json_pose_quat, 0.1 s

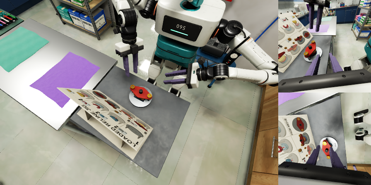R 457 -136 176, 30 17 -94, -88 43 -20, 41. L 370 44 124, 18 -82 -55, -98 -21 1, 40. Base. Camera 796 86 736, -40 -21 -89, -46 89 0
{"right": {"position": [0.457, -0.136, 0.176], "rotation": [0.177, -0.535, 0.826, -0.009], "gripper": 0.041}, "left": {"position": [0.370, 0.044, 0.124], "rotation": [0.300, 0.686, -0.550, 0.370], "gripper": 0.040}, "base": [0.000, 0.000, 0.000]}

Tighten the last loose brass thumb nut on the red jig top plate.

{"done": true}
